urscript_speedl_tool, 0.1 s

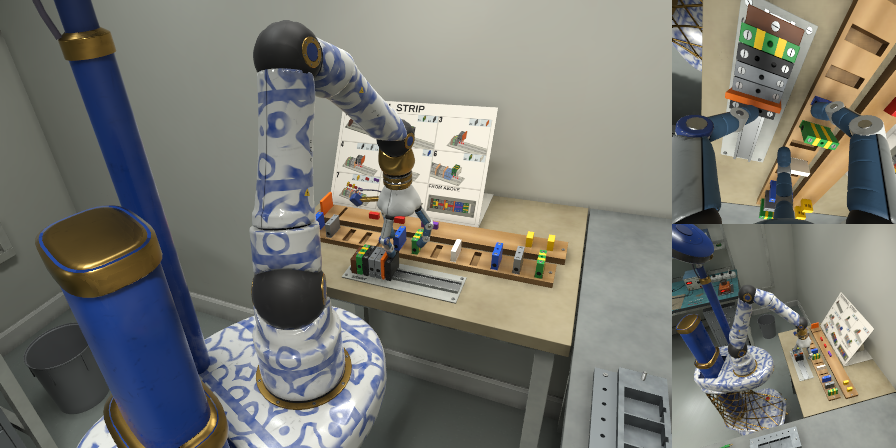R 90 608 916, 2 100 3, 60 -4 80, 67, tips 0 -40 144, 37 21 146, -36 21 146. Base. Camera 675, -5 51 86, 100 9 0

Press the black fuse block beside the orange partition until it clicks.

speedl(in_tool([0.000, 0.000, 0.000, 0.00, 0.00, 0.00]), a=5)
rq_move(131)
set_thumb([0.000, 0.000, 0.000])
set_index([0.000, 0.000, 0.000])
set_middle([0.000, 0.000, 0.000])
set_base([0.000, 0.000, 0.00])
